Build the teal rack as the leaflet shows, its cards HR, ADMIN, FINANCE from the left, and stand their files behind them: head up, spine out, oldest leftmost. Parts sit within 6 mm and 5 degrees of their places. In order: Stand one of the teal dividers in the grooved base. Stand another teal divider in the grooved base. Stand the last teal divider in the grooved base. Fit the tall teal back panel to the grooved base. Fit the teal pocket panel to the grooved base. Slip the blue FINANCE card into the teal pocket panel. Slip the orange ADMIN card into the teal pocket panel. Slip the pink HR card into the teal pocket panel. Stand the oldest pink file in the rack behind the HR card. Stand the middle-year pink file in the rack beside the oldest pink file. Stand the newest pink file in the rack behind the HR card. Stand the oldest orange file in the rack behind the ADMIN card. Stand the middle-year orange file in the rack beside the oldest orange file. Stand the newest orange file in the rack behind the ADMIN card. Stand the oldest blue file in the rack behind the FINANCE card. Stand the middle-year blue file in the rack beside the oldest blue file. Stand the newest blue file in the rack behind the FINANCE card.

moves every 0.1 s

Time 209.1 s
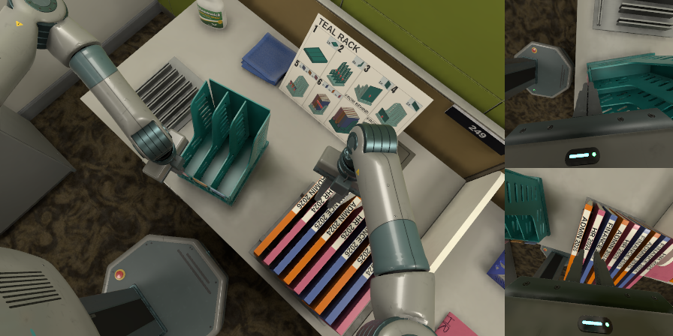C575 R542713286486597479585501447023e546632217 L444748315502600502550498587001e387650369

R504531506500517500500
R501523502
R500513500
hold
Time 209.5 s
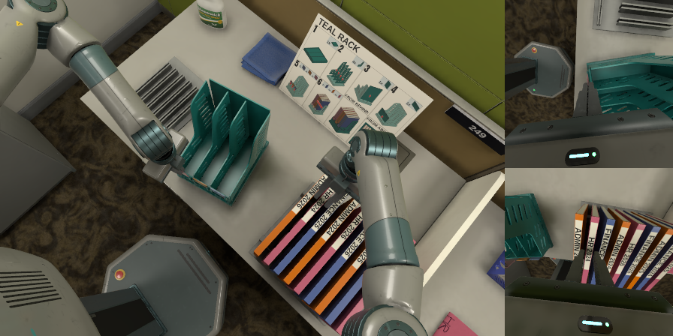C575 R544723289482596481573500431023e544637219 L444748315502600501550498587001e387650370

R500501499500500499500
hold
L500500499
Le505497500
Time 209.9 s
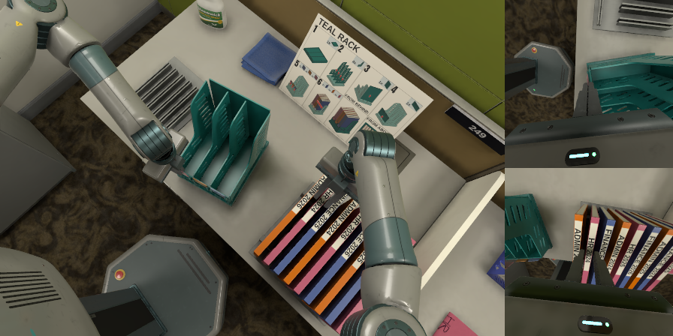C575 R544725289483597481573500431023e544638219 L444748315502600501550498587001e387650370

hold
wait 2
L499499499
hold
hold
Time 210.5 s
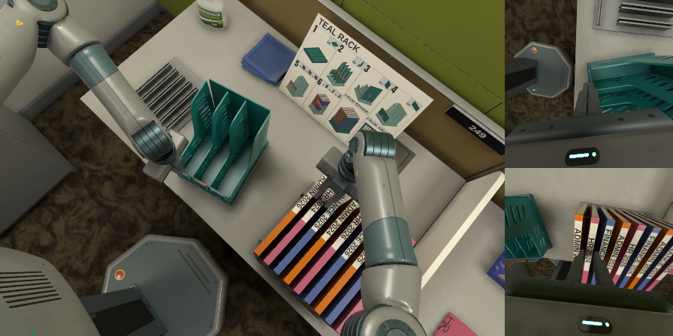C575 R544724289483597481573500431023e544638219 L444748315502600501550498587001e387649370

R499498497
hold
hold
hold
hold
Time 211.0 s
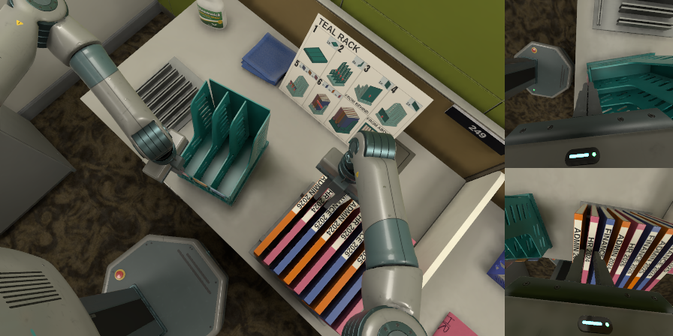C575 R544724288483597481573500431023e544637219 L444748315502600501550498587001e387649370

R499505499 L499504500500499501500
R499512499 L499508501
R499525499500500501500 L499510501
R499533499 L500510501501500500500
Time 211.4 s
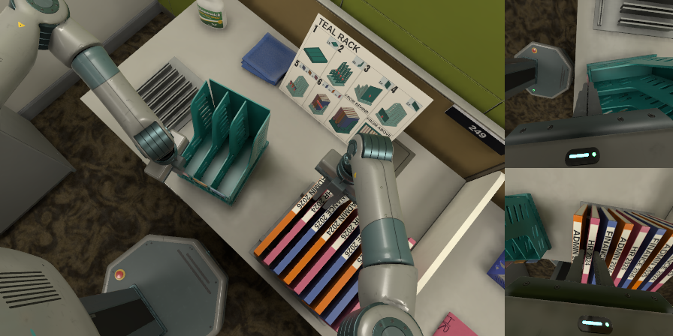C575 R544729288482597481573500431023e543639219 L444750315501600501549498587001e387651369

R499532498 L500510500
R499524499 L500512500
R499514499 L500514500
L500515499
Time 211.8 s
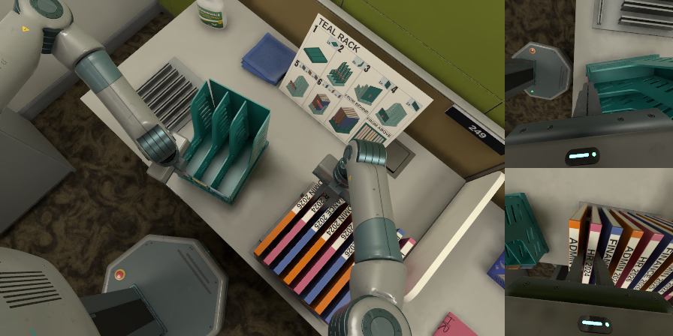C575 R544737288482596481573500431023e541645221 L444755316501600502549498587001e388653368

L500510499
L499505499
hold
L499500499
hold
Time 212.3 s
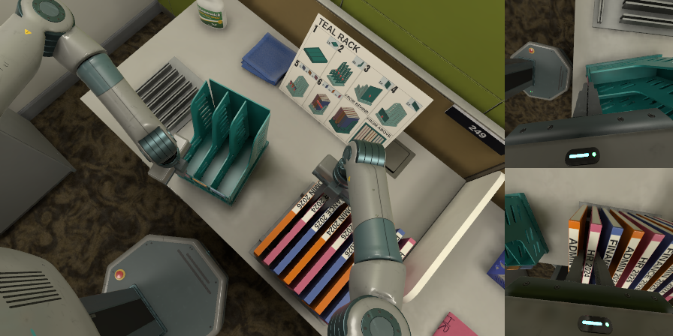C575 R544738288482596481573500431023e541645221 L444757316501600502549498587001e388655368

hold
R500499498500500500477 L500499499500500500519
hold
hold
R499499499
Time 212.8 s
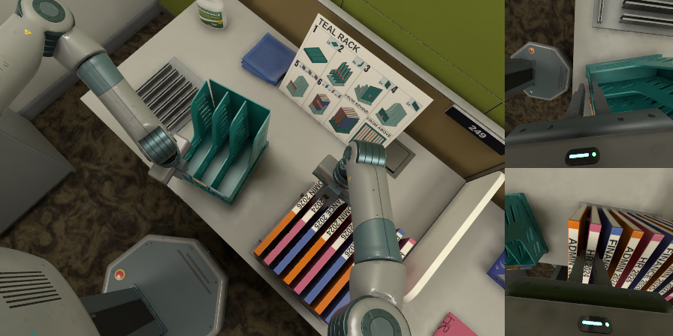C575 R544738288482596481573500431018e541645221 L444757316501600502549498587020e388655368

L499499499
hold
hold
hold
R499490499 L500491499
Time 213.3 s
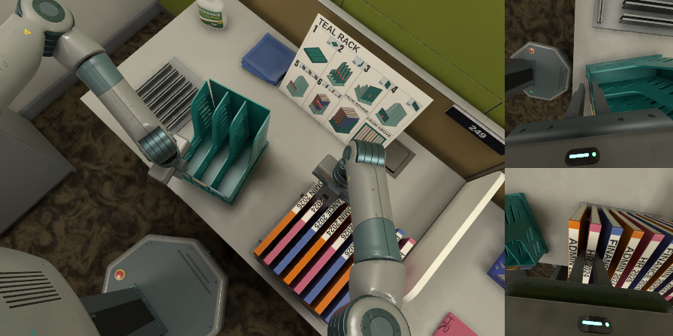C575 R544738288482596481573500431018e541645221 L444757316501600502549498587020e388655368

R499480498501500499500 L500481499500501500500
R498460497504500496500 L503463500499503499500
R497444496508500493500 L506448500498507499500e500466510
R496431495511500490500 L509437500497510498500e500457511
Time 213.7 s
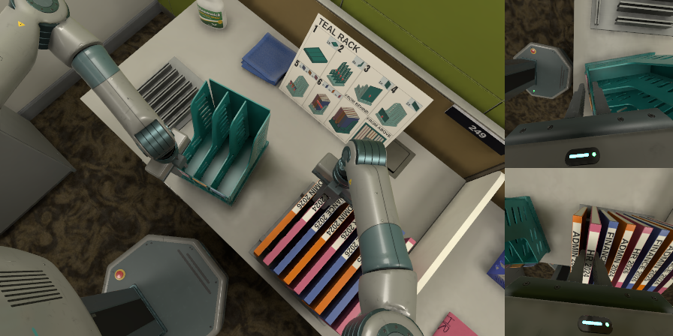C575 R544728288487598486573500431018e545639215 L445748316502600501552498585020e387649370

R495426493513500489500 L511432500497513498500
R494425493513500489500e516453464 L512431500497514498500
R494425493513500488500 L513431501497515498500e499456507
R494426494513500488500 L513430502496515498500e498455505
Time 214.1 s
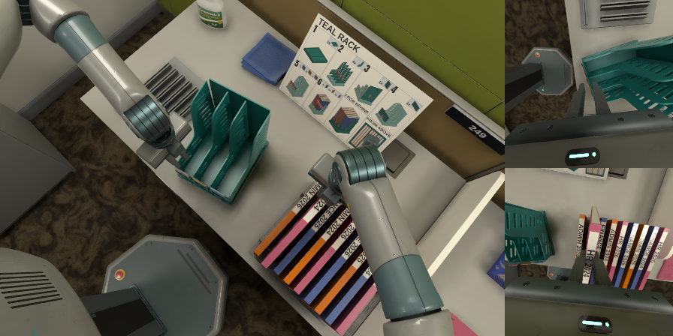C575 R542704286502600502573500431018e552623201 L449725317504600497565499576020e386634373

R494425494513500488500 L513430502496515498500e497453504
R494426494512500489500e503465475 L512430501496515498500
R495425494512500489500e501467478 L512430500496515498500
R495425494512500489500e500469478 L512430501496515498500
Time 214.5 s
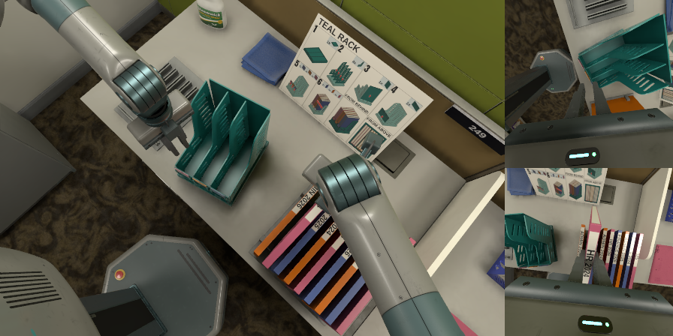C575 R541680285516597517573500431018e553609191 L453702318506599492577501564020e384619375

R495424495513500488500e498466480 L513430501496515498500
R493427496513499489500e497467481 L512430501497515498500
R491433498513498489500e496470484 L512430501497515498500
R484450505513493490500e497481489 L512430501496515498500
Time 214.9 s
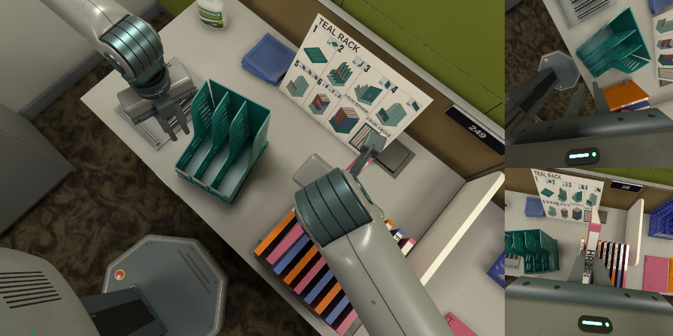C575 R539659284528591530573500432018e552598184 L457681318506599487586501551020e383607374

R477468513514489491500e499495495 L512430501496515498500
R470485520514485492500e501505500 L512430501496515498500
R466494523513483493500e502511504 L513431501496515498500
R463498525513481493500e503515505 L514434501496515498500
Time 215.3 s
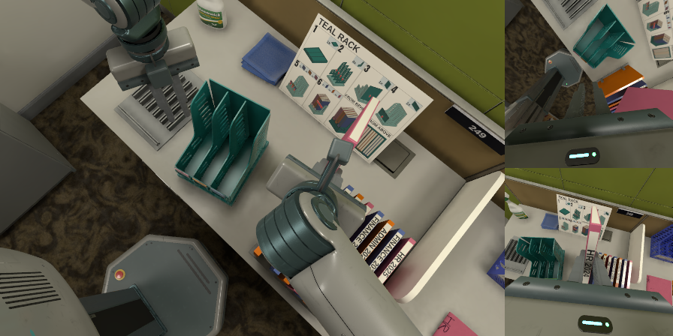C575 R531649290532580551583503444018e552598183 L462655319506598481594501534020e384597372

R462499525513480493500e503519506 L518439502496515498500
R461499525514480493500e503521506 L529453506497515498500
R461499525514481493500e502520509 L542469510496515499500
R464499523513482494500 L554481513496515499500
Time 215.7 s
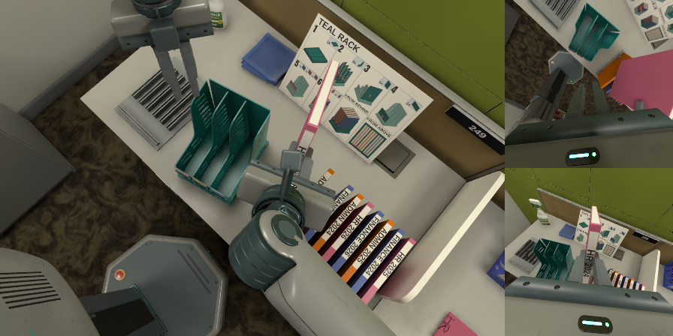C575 R520649298526570567592503462018e553604185 L469639321505597476598500519020e392591370

R468499521511484495500 L561486515496515500500
R475499515508487496500 L564486516497515500500
R482498509506491497500 L564484516497515500500
R490498504 L562483516497515499500
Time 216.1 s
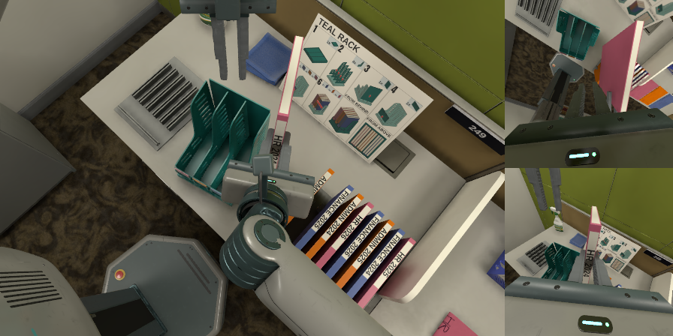C575 R510649305516560578598501479018e554609188 L490634327499596470600501501020e412591363

R494497500503498499500 L559484515497514499500
R497498499 L550492510498512499500
L538501505499509500500
L523509501
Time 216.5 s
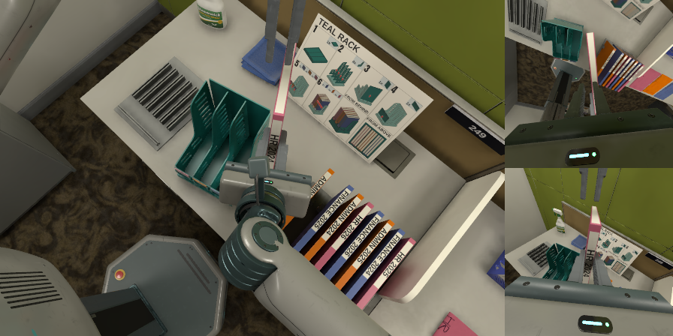C575 R509649306515558580598500481018e554610188 L510629331494594466599501484020e432590352

L510512498500502499500
R498497500502500499500 L502510498
R497497500
hold
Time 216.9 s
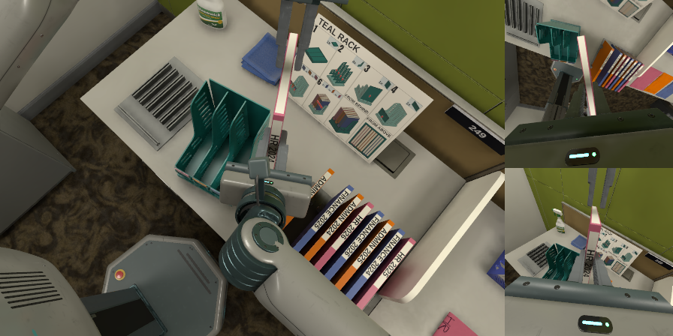C575 R509649306515558580598500481018e554611188 L513633331494594466598500482020e435592350

hold
hold
hold
hold
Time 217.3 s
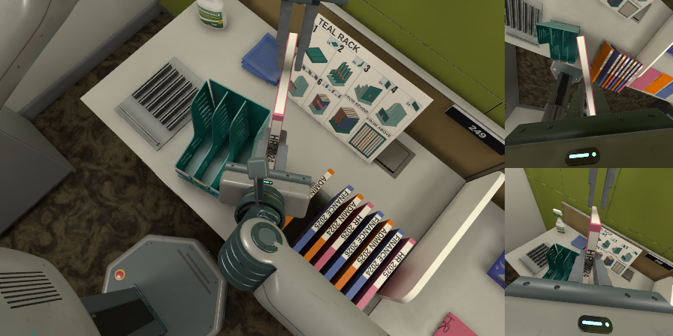C575 R509649306515558580598500482018e554611188 L514633331494594466598500482020e435592350

L497499500
R498497500 L496499500
hold
R498497500
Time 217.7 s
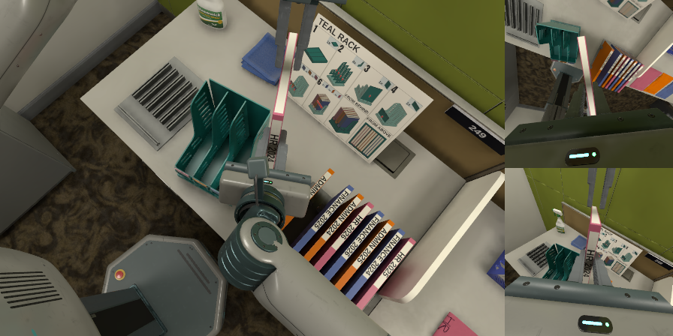C575 R508649306515558580598500481018e554611188 L513633331494594466598500482020e434592351

hold
hold
L497505497500501500510
L497512495
L496515494
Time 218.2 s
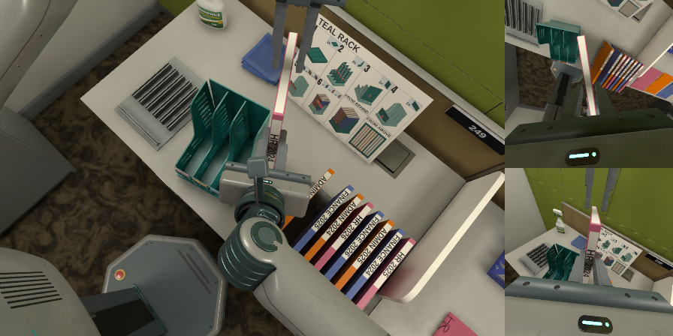C575 R508649306515558580598500481018e554611188 L513634331494594466598500481030e434593351

L497514494
L497509496
hold
hold
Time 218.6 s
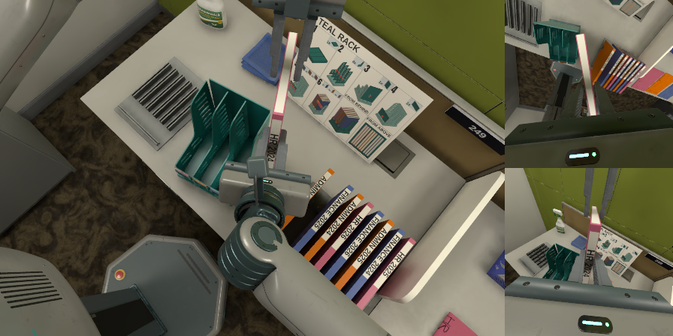C575 R508649306515558580598500482018e554611188 L512638330494594466598500481030e433596352

hold
hold
L498499498500500500470
hold
hold
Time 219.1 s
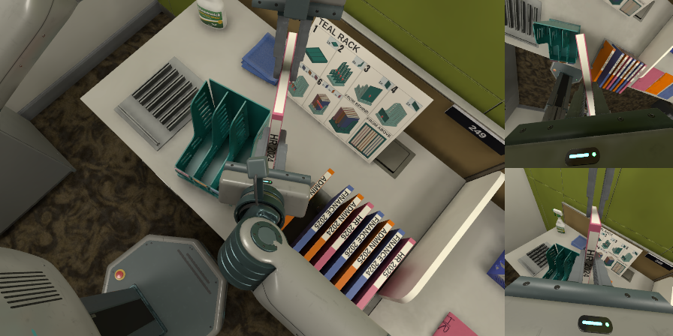C575 R508649306515558580598500482018e554611188 L512639329494594466598500481018e433596353

L498499499
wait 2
R499498499500500500514
R499498499500500500506
hold
R498500499
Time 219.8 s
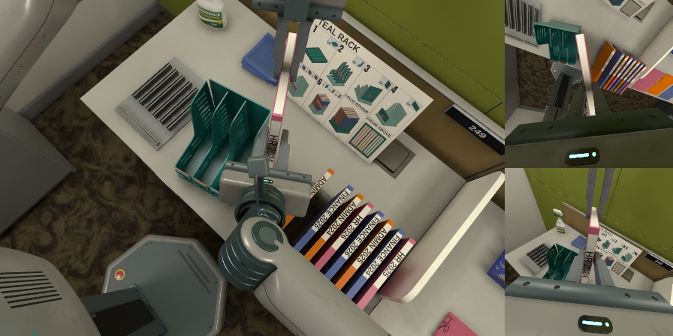C575 R508649306515558580598500482024e554610188 L512639329494594467598500481018e433596353

hold
hold
R497497496
R496492489
R494484478e500488484
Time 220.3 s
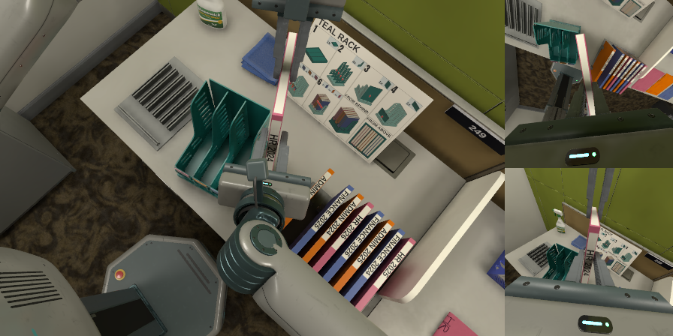C575 R508648304515558580598500482024e554610187 L512639330494594467598500481018e433596353

R492475466e500480473
R495476461499501500500e499479469 L495495499500500500500
R502486464497502501500e499484468 L490491500501501500500
R515505470492504502500 L480484503503503500500e489488504
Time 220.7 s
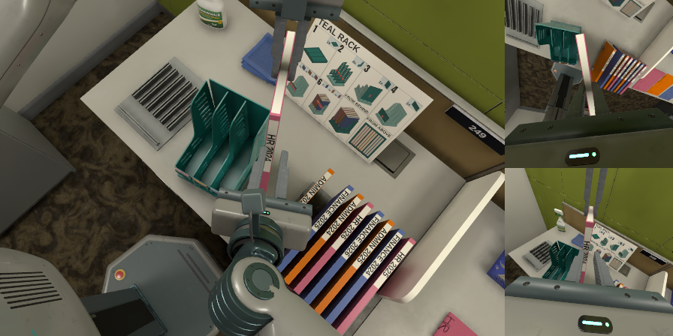C575 R508642292516559579598500480024e554604178 L511638329494595468598500480018e432595353

R529524474487506504500 L469475507505506499500e477475507
R541538475483508505500 L457468511506508498500e464469512
R546546474481509506500 L448467512508509497500e457468514
R548548473480510506500 L442473513508509497500e450468515
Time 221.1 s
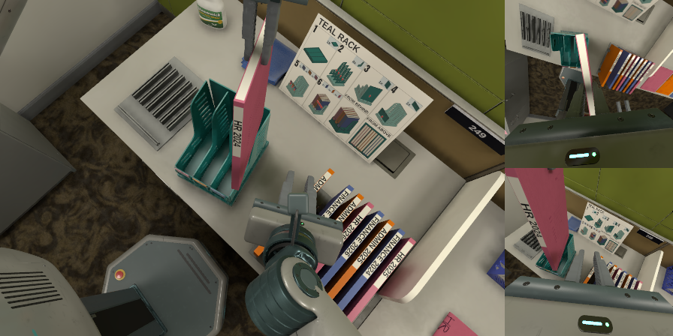C575 R519652285518572567596501473024e554604169 L500630333493597476596500473018e421586357

R549549472479510506500 L438483513508510497500e445476517
R549548472479510506500 L436493514508510497500e443488519
R549548471479510507500 L436502515509510497500e442498519
R549548472480510508500 L438511515509510497500e443506519
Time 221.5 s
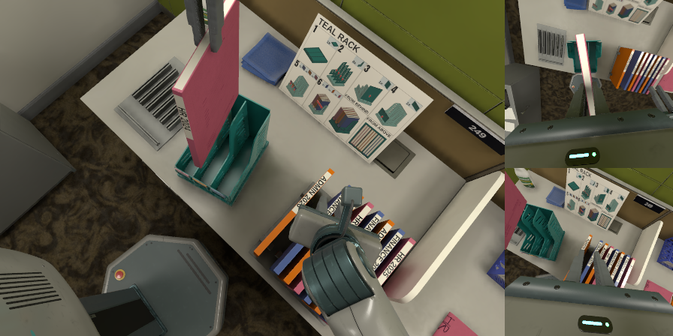C575 R538671275518588543592501461024e554607165 L477627338496599490592500461018e401580363

R549547471480510509500 L441520513508510497500e444513518
R548547471481510509500 L446526512507509497500e448517516
R547547471481510509500 L453526511506507498500
R547546472482510510500 L463521509504505499500
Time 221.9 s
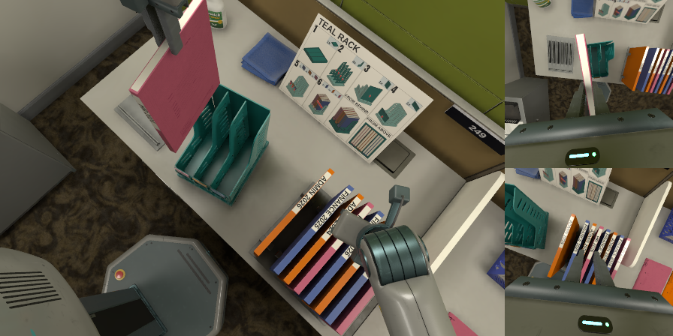C575 R553685267512596524588501452024e554611166 L461635342499600498588500453018e382584369

R547546472482510510500 L474514507
R548545471482510511500 L484507504
R547545471482510512500 L492502502
R546544472483510512500
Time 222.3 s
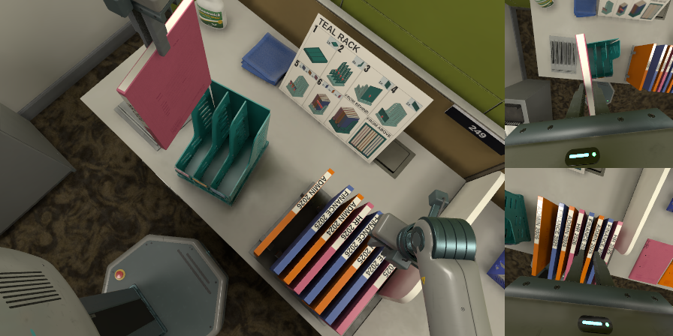C575 R571703257498600500580502440024e555617173 L455640344499600500587501450018e376587370

R545543473484510512500
R540542475485509511500
R534541478488508509500
R524537484491505506500
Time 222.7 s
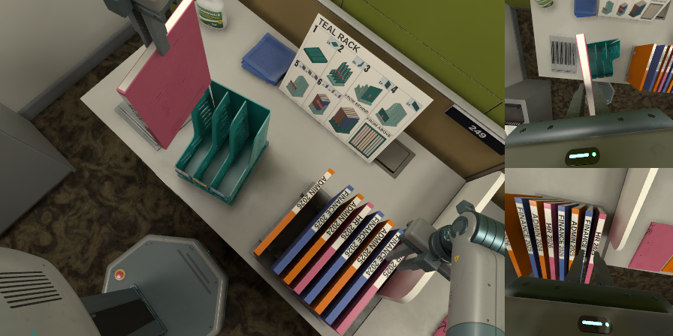C575 R584717249483597484573502432024e554626187 L455640345499600500587501450018e375588370

R513529491495503502500
R505519495
R501510498
hold
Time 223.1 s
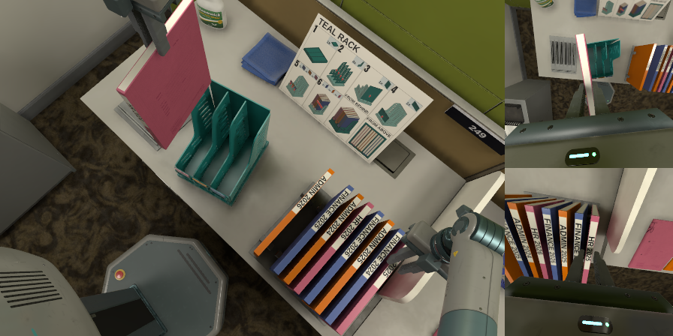C575 R587724247482597482572501431024e553632192 L454640344499600500587501450018e375587370

hold
hold
hold
hold
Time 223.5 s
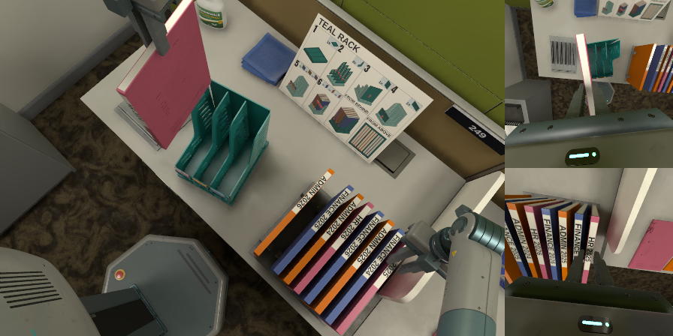C575 R587724248482597481572500431024e553632192 L454640345499600500587501450018e375588370

R499505499 L500506498
R499512498 L501516498500500499500
R499525498 L501533499
R499533499 L501548500e502523506
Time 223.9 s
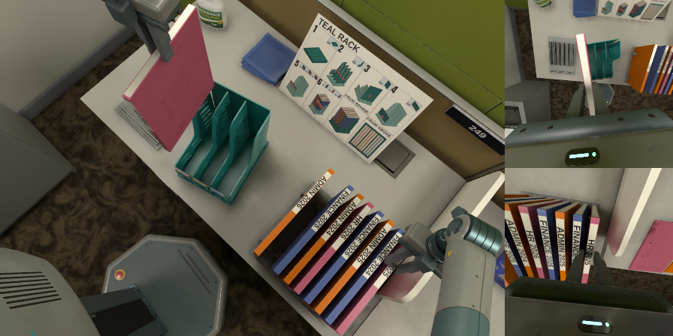C575 R587729247482597482572500431024e552634193 L455647344501600500587499450018e375590371

R500532500 L500560500e503529507
R499525499 L500565501e505530506
R499514499 L499567500e505533506
L499567500e506532505
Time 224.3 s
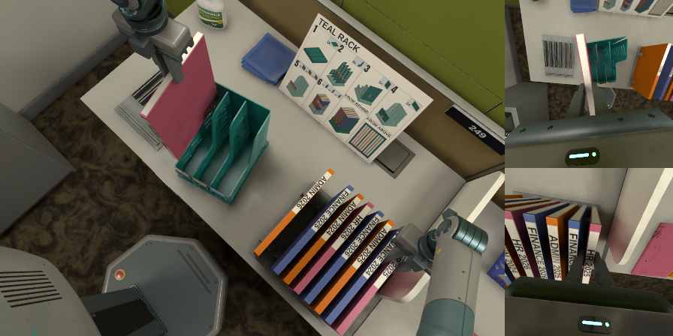C575 R587738248482597481572500431024e551640196 L456669345501600500587499450018e375600374

L498567499e507532504
L498566499e509534503
L497563500e509533502
L497557500e509529501
